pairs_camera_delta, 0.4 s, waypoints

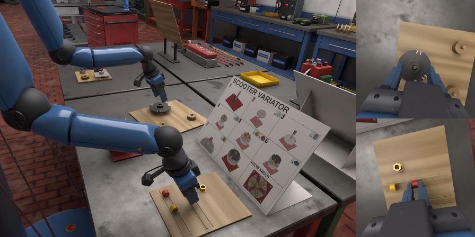R 39 224 744, 29 76 59, 41 45 -79, 14. L -84 -106 1240, 25 74 62, 55 42 -72, 60. Base. Camera 599, 4 -87 -49

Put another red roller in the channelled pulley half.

R: position x=-49 y=-97 z=+8 rotation rx=-4.9 ry=-22.6 rz=-9.7 grip=-4 | L: position x=+0 y=+0 z=+0 | base forward=+0 left=+0 turn_left=+0.0
